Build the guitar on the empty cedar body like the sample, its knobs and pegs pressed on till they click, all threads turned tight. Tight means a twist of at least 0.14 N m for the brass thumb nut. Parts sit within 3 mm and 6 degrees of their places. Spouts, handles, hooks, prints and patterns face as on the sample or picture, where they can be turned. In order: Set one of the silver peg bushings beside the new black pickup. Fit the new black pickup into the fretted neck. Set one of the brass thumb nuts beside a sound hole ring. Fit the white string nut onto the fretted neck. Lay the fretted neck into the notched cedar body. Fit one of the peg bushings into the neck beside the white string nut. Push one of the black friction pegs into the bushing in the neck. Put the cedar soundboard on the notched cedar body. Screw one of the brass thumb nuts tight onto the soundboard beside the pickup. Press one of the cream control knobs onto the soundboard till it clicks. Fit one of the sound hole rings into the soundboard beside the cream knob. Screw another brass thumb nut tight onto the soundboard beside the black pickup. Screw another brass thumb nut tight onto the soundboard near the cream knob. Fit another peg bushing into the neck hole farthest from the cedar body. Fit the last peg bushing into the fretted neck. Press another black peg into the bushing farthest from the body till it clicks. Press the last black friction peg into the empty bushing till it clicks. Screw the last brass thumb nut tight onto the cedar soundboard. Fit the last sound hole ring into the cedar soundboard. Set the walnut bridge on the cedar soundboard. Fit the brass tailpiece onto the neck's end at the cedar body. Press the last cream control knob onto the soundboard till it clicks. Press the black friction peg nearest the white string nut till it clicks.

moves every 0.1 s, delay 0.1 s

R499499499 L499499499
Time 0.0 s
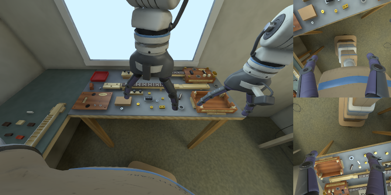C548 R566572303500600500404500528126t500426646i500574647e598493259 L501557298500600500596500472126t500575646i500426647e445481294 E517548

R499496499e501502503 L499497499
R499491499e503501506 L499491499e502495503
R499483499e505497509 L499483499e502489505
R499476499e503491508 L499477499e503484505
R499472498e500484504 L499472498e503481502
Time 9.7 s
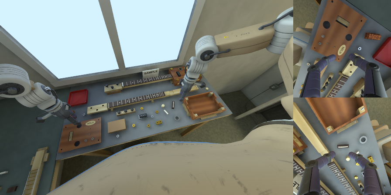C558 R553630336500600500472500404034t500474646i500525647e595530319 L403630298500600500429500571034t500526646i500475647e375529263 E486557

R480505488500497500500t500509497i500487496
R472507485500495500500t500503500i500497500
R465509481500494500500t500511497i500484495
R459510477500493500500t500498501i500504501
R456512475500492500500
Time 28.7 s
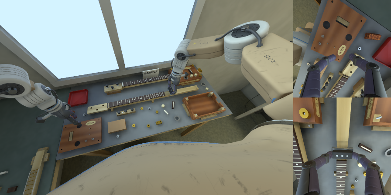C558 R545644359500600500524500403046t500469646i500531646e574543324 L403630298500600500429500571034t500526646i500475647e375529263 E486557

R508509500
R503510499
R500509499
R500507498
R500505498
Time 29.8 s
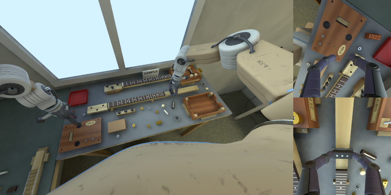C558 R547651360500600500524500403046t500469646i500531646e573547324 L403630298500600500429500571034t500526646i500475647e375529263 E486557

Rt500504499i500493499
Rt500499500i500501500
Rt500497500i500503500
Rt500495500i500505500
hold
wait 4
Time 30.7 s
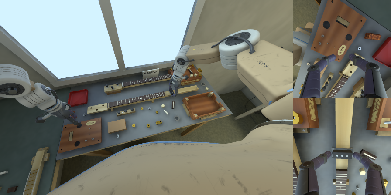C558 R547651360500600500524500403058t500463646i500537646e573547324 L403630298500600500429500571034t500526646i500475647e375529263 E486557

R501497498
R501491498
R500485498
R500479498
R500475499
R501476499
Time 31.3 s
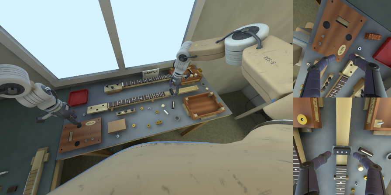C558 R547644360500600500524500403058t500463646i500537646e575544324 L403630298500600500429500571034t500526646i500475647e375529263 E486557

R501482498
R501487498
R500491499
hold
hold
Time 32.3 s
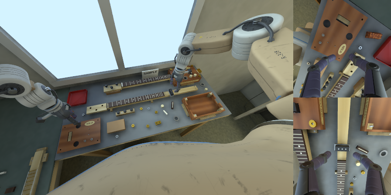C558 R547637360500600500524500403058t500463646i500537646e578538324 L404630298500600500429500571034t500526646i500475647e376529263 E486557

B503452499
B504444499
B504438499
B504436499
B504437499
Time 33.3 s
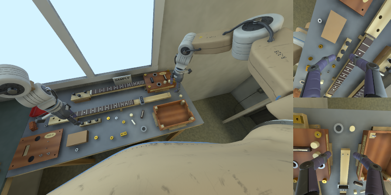C558 R546637360500600500524500403058t500463646i500537646e574538323 L402630297499600500429499571034t500526646i500475647e372529262 E486557

hold
hold
hold
hold
hold
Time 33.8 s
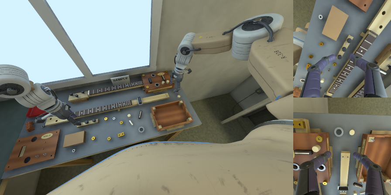C558 R547637360500600500524500403058t500463646i500537646e578538324 L403630298500600500429500571034t500526646i500475647e376529263 E486557

hold
hold
hold
L503503494e499507500
L508507489500501500500t500498500i500502500e497513499
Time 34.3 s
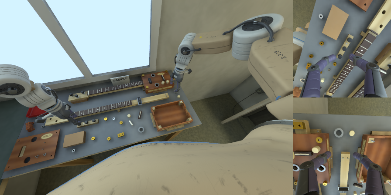C558 R547637360500600500524500403058t500463646i500537646e577538324 L403630297500600500429500571034t500526646i500475647e375529263 E486557

L513513483500502500500t500499500i500501500
L516517478500503500500
L519521473500504500500
L521523472500505500500
L519521475500504499500
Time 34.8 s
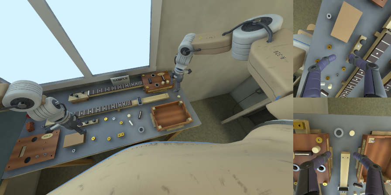C558 R547638360500600500524500403058t500463646i500537646e577539324 L412641286499600500434500575032t500525646i500476647e375539264 E486557

L516518478500503499500
L512515483500502500500
L508511488500502500500
L505507493
L502504496
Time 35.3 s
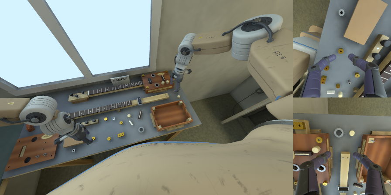C558 R547638360500600500524500403058t500463646i500537646e577539324 L418649278500600500437500578032t500525646i500476647e377546265 E486557

L501502498
hold
hold
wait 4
L500505499
L500511499
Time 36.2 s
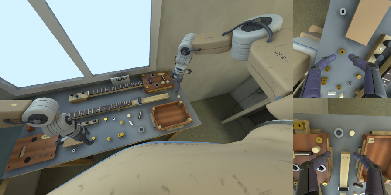C558 R547638360500600500524500403058t500463646i500537646e577539324 L418650278500600500437500578032t500525646i500476647e377547265 E486557

L500513499
L501513499501500500500
L501512499e501513498
L500509498t500495500i500505500e500513496
L500506498
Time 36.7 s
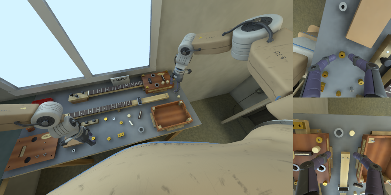C558 R547637360500600500524500403058t500463646i500537646e577538324 L418657278500600500437500578032t500525646i500476647e378552265 E486557

L500503499t500495500i500505500
Lt500495500i500505500
L501500499t500495500i500505500
Lt500495500i500505500
Lt500499500i500501500
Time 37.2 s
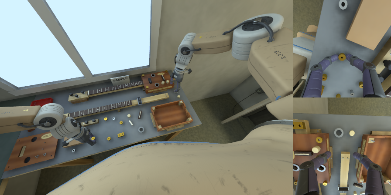C558 R547637360500600500524500403058t500463646i500537646e577538324 L418659278500600500437500578017t500517646i500483647e378554264 E486557

Lt500495498i500507497
L500499499t500491496i500513494
Lt500489495i500517493
Li500515494
L501497499t500489496i500516494
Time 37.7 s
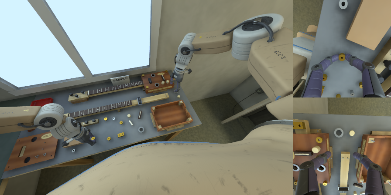C558 R547637360500600500524500403058t500463646i500537646e577538324 L418659278500600500437500578014t500515646i500485646e378554264 E486557

L502492499t500490496
L504486500
L513482500
L524481501
L537485502
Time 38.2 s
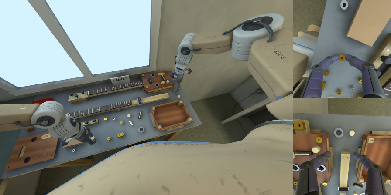C558 R547637360500600500524500403058t500463646i500537646e577538324 L421654278500600501437500578013t500515646i500485646e379552265 E486557

L546490503
L550495503
L551498503
L547499503e546505522
L544499503500500500500
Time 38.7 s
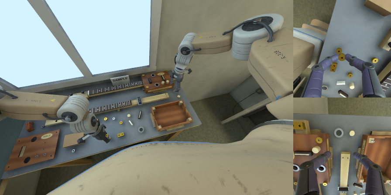C558 R547637360500600500524500403058t500463646i500537646e577538324 L444650280500600500437500578013t500515646i500485646e397554279 E486557

L541498502
L538499501
L535501501
L531502502
L526504501
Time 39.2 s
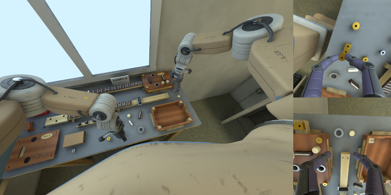C558 R547637360500600500524500403058t500463646i500537646e577538324 L465651282500600500437500578013t500515646i500485646e419557286 E486557

L523507501
L517509501
L512511500
L508511499
L504510499
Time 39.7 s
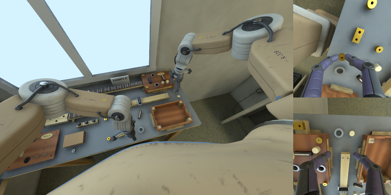C558 R546637360500600500524500403058t500463646i500537646e576538324 L477656283500600500437500578013t500515646i500485646e431562285 E486557

L501507499
L500505499
hold
hold
hold
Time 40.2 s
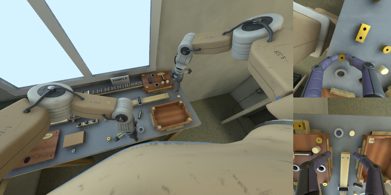C558 R546637360500600500524500403058t500463646i500537646e576538324 L478659283500600500437500578013t500515646i500485646e432563285 E486557

hold
Lt500495498i500508497
Lt500501500i500501500
Lt500502500i500498500
Lt500504500i500496500
Lt500504500i500495500
hold
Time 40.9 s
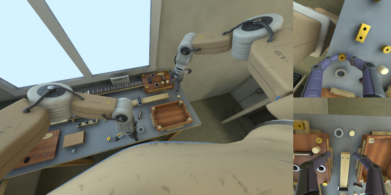C558 R546637360500600500524500403058t500463646i500537646e576538324 L478659283500600500437500578018t500517646i500483646e431563285 E486557

hold
Lt500502500i500498500
Li500498500
hold
L499495499
L499489499
L498482502t500511501i500489501
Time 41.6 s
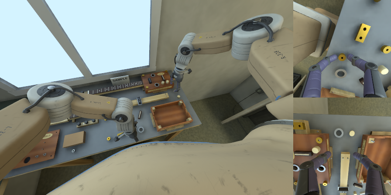C558 R546637360500600500524500403058t500463646i500537646e576538324 L478658283500600500437500578026t500521645i500479646e431562285 E486557

L497477508
L495478516t500509500
L493484525i500496500e496482505
L492491529500501500500
L492496527
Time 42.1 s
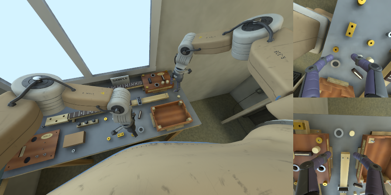C558 R547637360500600500524500403058t500463646i500537646e576538324 L476649290500600500437500578047t500532646i500469647e429556287 E486557

L493500522
L494501517
L496501511
L498502505
hold
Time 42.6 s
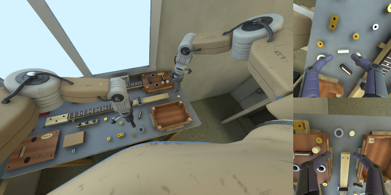C558 R547637360500600500524500403058t500463646i500537646e576538324 L473649301500600500438500578047t500532646i500468647e429553288 E486557

hold
hold
L499499499
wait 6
L498499498
hold
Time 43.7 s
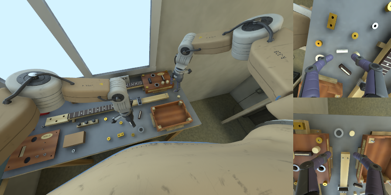C558 R547637360500600500524500403058t500463646i500537646e576538324 L473650302500600500438500578047t500532646i500468647e429554288 E486557

hold
hold
L499504498
L498509498
L498511498
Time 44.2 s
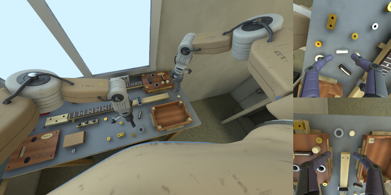C558 R547637360500600500524500403058t500463646i500537646e576538324 L472652302500600500438500578047t500532646i500468647e429555287 E486557

L499510498
L499509499
L499508499
L499507499
L499505499t500495500i500505500
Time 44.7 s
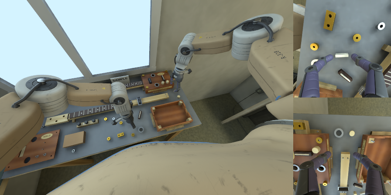C558 R547637360500600500524500403058t500463646i500537646e576538324 L472657302500600500438500578047t500532646i500468647e430558286 E486557

L499504498
L499502498i500505500
Lt500496500i500505500
L499500499t500496500i500505500
Lt500496500i500505500
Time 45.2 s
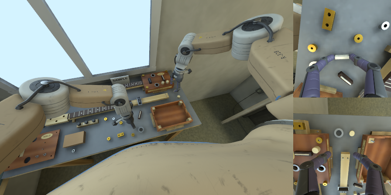C558 R547637360500600500524500403058t500463646i500537646e576538324 L472659302500600500438500578038t500527646i500473647e430560286 E486557

Lt500499500i500503499
Lt500496499i500508498
Lt500493497i500513496
Lt500492497i500514496
Lt500492498
L499498499
L499493499
L499485498
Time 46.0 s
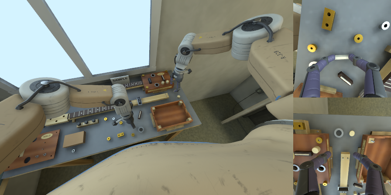C558 R546637360500600500524500403058t500463646i500537646e576538324 L472659302500600500438500578033t500525646i500475646e430560286 E486557

L498476498500501500500
L494469499500502500500
L485465500500504500500
L474464501500505500500
L462473502499505500500
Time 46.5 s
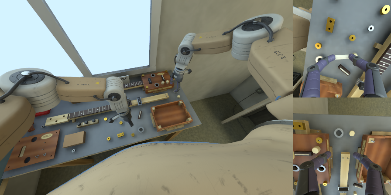C558 R546637360500600500524500403058t500463646i500537646e576538324 L469647302500600501440499580033t500525646i500475646e424552288 E486557

L452483502499506501500e462481495
L448492503499506500500e460486491
L447497503500506500500
L447499503500505500500
L447499503500505501500
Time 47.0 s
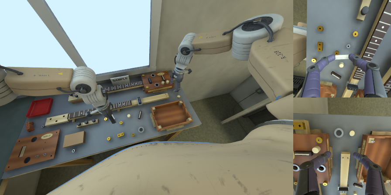C558 R547637360500600500524500403058t500463646i500537646e577538324 L445639304500600500449500586033t500525646i500475646e403543284 E486557

L448499503500506501500
L448499503500506500500
L448499503500505500500
L448499503500505500500
L448499503500506501500e483493486
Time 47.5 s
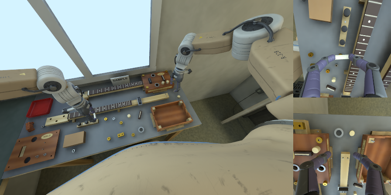C558 R547637360500600500524500403058t500463646i500537646e577538324 L417639306500600500458500591033t500525646i500475646e386540274 E486557

L449499503500506501500
L448498504501506501500
L449498503501505500500
L454499502500505500500
L461500502500505501500
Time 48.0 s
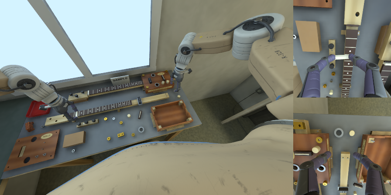C558 R547637360500600500524500403058t500463646i500537646e577538324 L387639309500600500468500595033t500525646i500475646e376537265 E486557

L467503502500504501500
L473505502501503500500
L482506501501502500500
L489507499500502501500
L495506499500501501500
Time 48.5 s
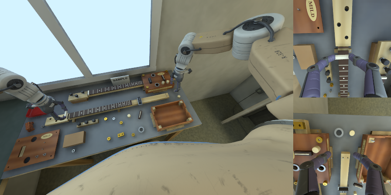C558 R547637360500600500524500403058t500463646i500537646e577538324 L372642311500600500474500597033t500525646i500475646e376540265 E486557

L499504499
hold
hold
hold
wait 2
L503498498
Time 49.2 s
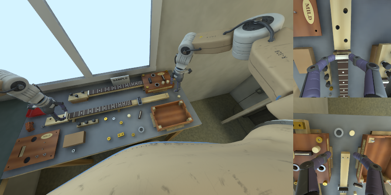C558 R547637360500600500524500403058t500463646i500537646e577538324 L371644311500600500475500597033t500525646i500475646e377541265 E486557

Lt500491497i500512497
hold
L501498499
hold
hold
hold
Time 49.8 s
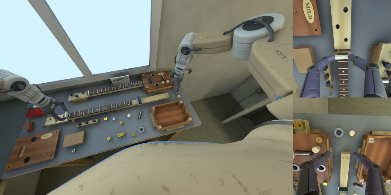C558 R547637360500600500524500403058t500463646i500537646e577538324 L372644311500600500475500597033t500524645i500475646e377541265 E486557

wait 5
L500504499
L499509500
L500510499
L501509499
L501507498
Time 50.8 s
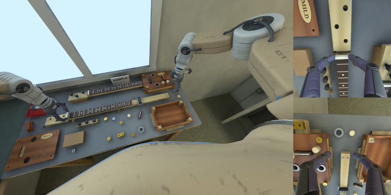C558 R547637360500600500524500403058t500463646i500537646e577538324 L372647311500600500475500597033t500524645i500475646e378543266 E486557

L501506499501501501500
L501504499
L501502498500500500500
L501501498
hold
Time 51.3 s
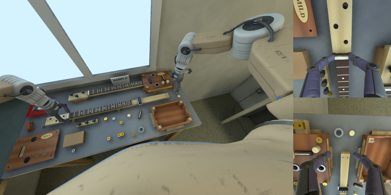C558 R547637360500600500524500403058t500463646i500537646e577538324 L371650311499600501475499597033t500524645i500475646e378546267 E486557

hold
hold
L501499498t500496499i500506499
L501497498t500499500i500501500
Lt500502500i500498500
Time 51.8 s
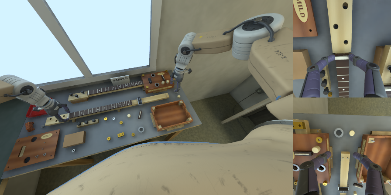C558 R547637360500600500524500403058t500463646i500537646e577538324 L371650311499600500475499597034t500524645i500474646e378546267 E486557

L501497499t500502500i500498500
L501493499t500502500
L501489499i500505500
L502490498500500499500i500505500
L502493498
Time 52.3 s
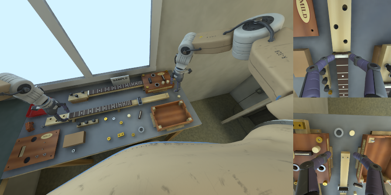C558 R547637360500600500524500403058t500463646i500537646e577538324 L372648311500600500475499597036t500527646i500474646e378544266 E486557

Li500505500
L501498499i500505500
hold
Li500505500
L501499498i500505500
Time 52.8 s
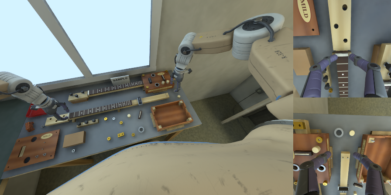C558 R547637360500600500524500403058t500463646i500537646e577538324 L372647311500600500475500597030t500527646i500481646e378543266 E486557

Lt500501500
Li500505500
L501499499i500505500
Li500505500
Li500505500
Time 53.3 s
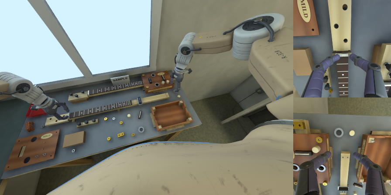C558 R547637360500600500524500403058t500463646i500537646e577538324 L372647311500600500475500597024t500528646i500488646e378543266 E486557

L501499498i500505500
L501500498i500505500
L501501498i500505500
L501503499t500498500i500502499
L501505499t500494499i500506497
